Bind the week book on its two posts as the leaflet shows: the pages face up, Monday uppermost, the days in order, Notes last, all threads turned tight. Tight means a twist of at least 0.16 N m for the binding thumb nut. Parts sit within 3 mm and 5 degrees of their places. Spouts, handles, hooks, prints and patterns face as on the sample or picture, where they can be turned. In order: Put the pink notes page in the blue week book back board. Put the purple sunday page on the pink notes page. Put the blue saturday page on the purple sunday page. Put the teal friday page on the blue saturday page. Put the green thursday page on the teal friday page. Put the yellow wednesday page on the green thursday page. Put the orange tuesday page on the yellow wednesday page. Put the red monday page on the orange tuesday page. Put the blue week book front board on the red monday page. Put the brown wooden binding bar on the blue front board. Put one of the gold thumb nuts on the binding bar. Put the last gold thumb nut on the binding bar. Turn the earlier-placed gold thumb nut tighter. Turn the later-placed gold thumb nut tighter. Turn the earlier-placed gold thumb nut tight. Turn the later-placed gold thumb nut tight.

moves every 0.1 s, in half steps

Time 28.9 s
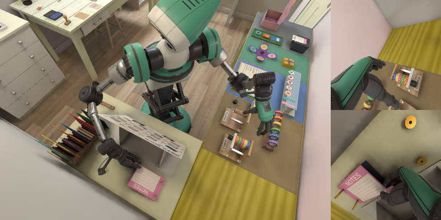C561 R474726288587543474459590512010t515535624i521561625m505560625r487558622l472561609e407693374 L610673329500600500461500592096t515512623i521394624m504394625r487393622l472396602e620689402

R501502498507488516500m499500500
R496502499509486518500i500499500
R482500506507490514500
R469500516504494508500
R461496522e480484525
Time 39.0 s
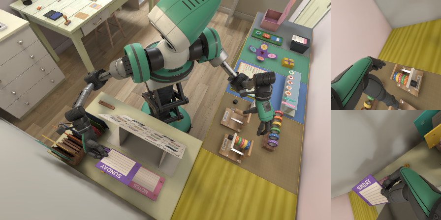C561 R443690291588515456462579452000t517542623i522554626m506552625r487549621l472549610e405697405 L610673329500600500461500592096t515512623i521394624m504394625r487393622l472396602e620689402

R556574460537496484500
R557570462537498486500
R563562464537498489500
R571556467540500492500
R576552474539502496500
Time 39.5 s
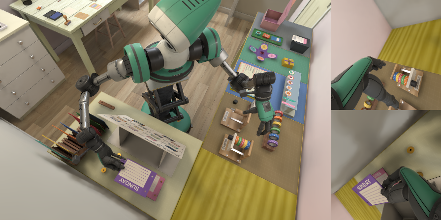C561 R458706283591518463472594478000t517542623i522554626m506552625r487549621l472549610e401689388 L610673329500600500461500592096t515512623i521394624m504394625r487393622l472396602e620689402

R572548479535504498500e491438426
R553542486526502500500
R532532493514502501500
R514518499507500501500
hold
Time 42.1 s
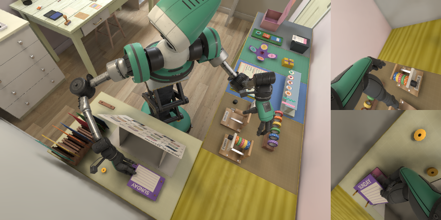C561 R469724280588528463467594494000t517539624i521556626m506553625r488550621l472550610e400681377 L610673329500600500461500592096t515512623i521394624m504394625r487393622l472396602e620689402

R503506500502500507500t500499500i500502500m501503500r500503500l500503500
R501504498501500506500t500497500i500504500m501505500r500504500l500504500
R502506501501498506500m501503500
R503504500505496509500t500498500m500502500
R503502500507496514500
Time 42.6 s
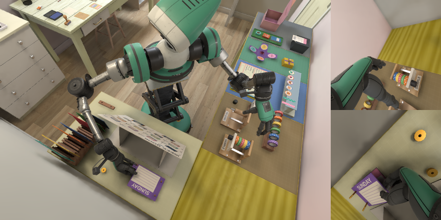C561 R470725280587535465461592496007t516536624i521560626m507558625r488554621l472555610e400677374 L610673329500600500461500592096t515512623i521394624m504394625r487393622l472396602e620689402

R503502500509494520500
R499502502509494523500
R482498506507496516500
R466498516505498509500
R457496521
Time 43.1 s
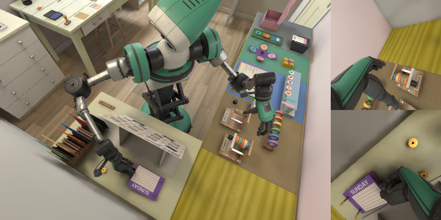C561 R466726282582549471449586500007t516537624i521560626m506558625r488554621l472555610e400670370 L610673329500600500461500592096t515512623i521394624m504394625r487393622l472396602e620689402

R457488521
R465478518
R470464514498498499500r500504500l500504500
R470442509493494496500t499499500i500500499m499501500r500505500l500506500
R464424509488490493500t499498500m498502500l500506500e499522530
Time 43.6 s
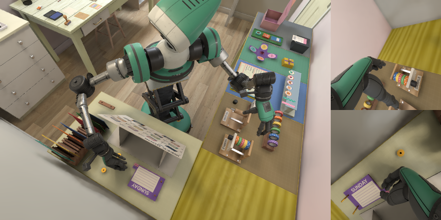C561 R457719286583548471450586497007t516536624i521560626m506558625r488557621l472558609e399680380 L610673329500600500461500592096t515512623i521394624m504394625r487393622l472396602e620689402

R456410513485488490500l500504500
R449404518482486488500r500501500
R444402527479484485500
R441408540477484487500
R440418554476486491500
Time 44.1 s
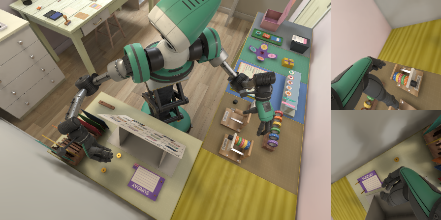C561 R443692293591533475461589475010t516535624i521560625m504560625r488560621l472562610e400688389 L610673329500600500461500592096t515512623i521394624m504394625r487393622l472396602e620689402

R438428566475488493500
R434438575477488494500e516536550
R430448579477490494500e518532548
R426460581475490495500e518528551
R421470580474490497500e512514561
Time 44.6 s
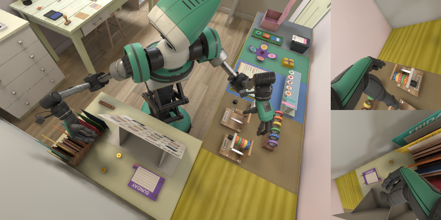C561 R425679313594524477468582453010t516535624i521560625m504560625r488560621l472562610e405697401 L610673329500600500461500592096t515512623i521394624m504394625r487393622l472396602e620689402

R415478575473490496500e506500565
R409484573473492496500e503492562
R404492566470492496500e501486555
R399498560468492497500e500486541
R394504553466494498500e497484529
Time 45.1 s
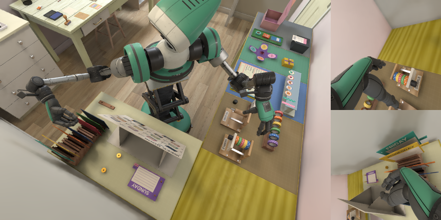C561 R400676331596515478474567431010t516535624i521560625m504560625r488560621l472562610e405695416 L610673329500600500461500592096t515512623i521394624m504394625r487393622l472396602e620689402

R393508549466494498500e496486515
R395514543463496498500e492482506
R399518539460500501500e488482498
R408528531461506504500e495496491
R423538525462510505500
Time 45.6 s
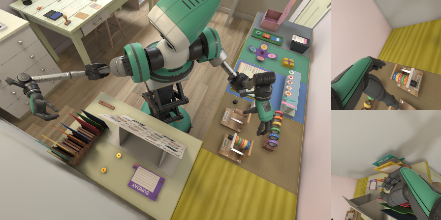C561 R374681341596508474473540413010t516535624i521560625m504560625r488560621l472562610e404692417 L610673329500600500461500592096t515512623i521394624m504394625r487393622l472396602e620689402

R441552519464514506500
R456564513465520508500
R470572509467524509500
R482576506468526507500
R492578504471526507500
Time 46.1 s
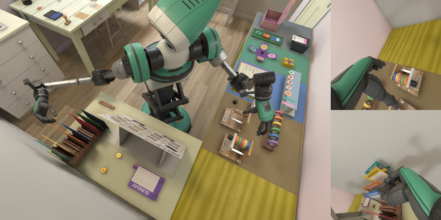C561 R365698343589503454454511412010t516535624i521560625m504560625r488560621l472562610e410702415 L610673329500600500461500592096t515512623i521394624m504394625r487393622l472396602e620689402

R501574498475524508500
R509556495482518506500
R516536493489512504500
R512516495
hold
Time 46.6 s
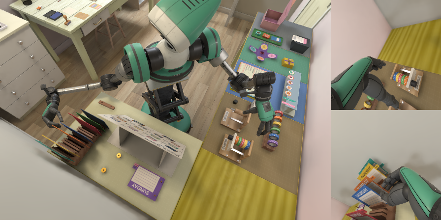C561 R367709341583500444444499417010t516535624i521560625m504560625r488560621l472562610e420712414 L610673329500600500461500592096t515512623i521394624m504394625r487393622l472396602e620689402

R500498500500502500500
hold
hold
R511500496
R526502490
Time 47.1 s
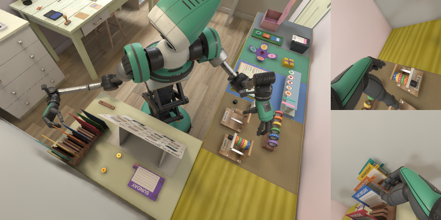C561 R369709340582500443443499418010t516535624i521560625m504560625r488560621l472562610e421713414 L610673329500600500461500592096t515512623i521394624m504394625r487393622l472396602e620689402

R535502485
R535500482
R535500482
R531500484
R519500490
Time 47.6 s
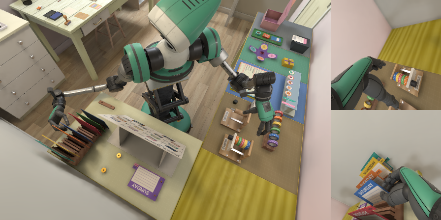C561 R377709336582500443443499418010t516535624i521560625m504560625r488560621l472562610e428717415 L610673329500600500461500592096t515512623i521394624m504394625r487393622l472396602e620689402

hold
R500498500498500499500
hold
hold
Rt499503500i500496500m500496500r500496500l500494500
hold
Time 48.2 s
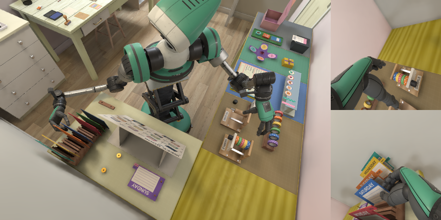C561 R378709336582500443443499418009t515535624i521559625m504559625r487559621l472561610e429718415 L610673329500600500461500592096t515512623i521394624m504394625r487393622l472396602e620689402

Rt500503500i500495500m500496500r500496500l500494500
Rt500503500i500495500m500496500r500495500l501495500
Rt500503500i500495500m500496500
Ri500495500m500496500r500496500
Rt501505498i499497498m500500499r500499500l500498499
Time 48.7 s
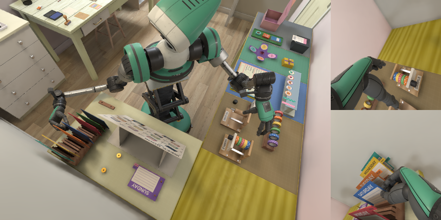C561 R377709336582500443443499418000t515538624i521553626m504553625r487554622l473553610e429718415 L610673329500600500461500592096t515512623i521394624m504394625r487393622l472396602e620689402

Rt503522491i499490495m500496497r501497499
Rt505535481i498483491m500492495r501494497
Rt506538478i498479489m500490495r501493497
Ri497478489m501489495l500499500
R499500502496500502500
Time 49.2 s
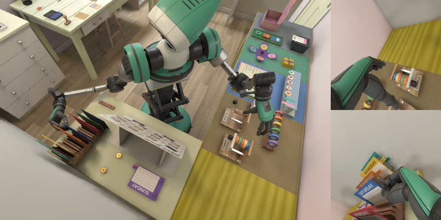C561 R378709336582500443443499418000t515542623i522553625m503553624r487553622l472551609e429718415 L610673329500600500461500592096t515512623i521394624m504394625r487393622l472396602e620689402

R498500499
Rt505535479i497477488
R500498500500500500500
hold
hold
R489492507
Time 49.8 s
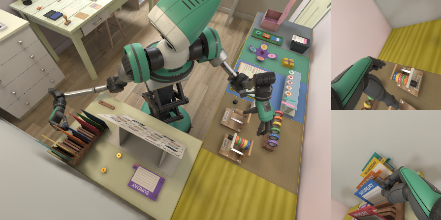C561 R377709336582499443443496418000t516542623i521553625m505553625r487552622l472550609e429718414 L610673329500600500461500592096t515512623i521394624m504394625r487393622l472396602e620689402

R478484511
R476472514
R480464512
R487454510
R490448512500502500500
